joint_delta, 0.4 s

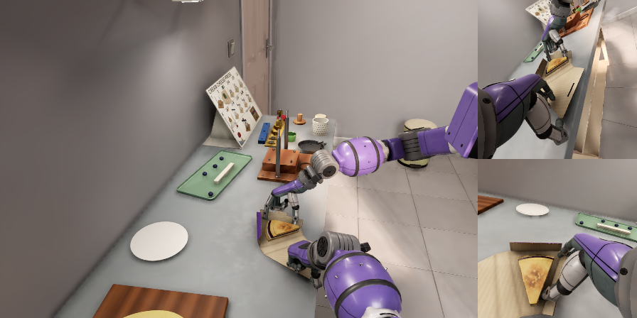R joints 28 60 -20 100 49 -43 50, 506 -337 15, 14 38 -91, 95 -33 1, 54, tips 17 -1 124, 16 93 126, 6 44 70, -10 41 62. L joints 79 18 -86 96 42 -51 28, 441 -120 9, 3 -5 -100, -54 84 -5, 28, tips 16 -17 107, 16 -76 107, 6 -43 74, -10 -40 66. Torso joints 476. Base. Camera 520 534 703, 11 -87 -48, -99 -10 -3

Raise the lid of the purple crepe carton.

R500493495492496502497501t498500500i500502499m500500502r500499501 L547488510516541464510499t500499500i500500500m500500500r500500500 B500500500
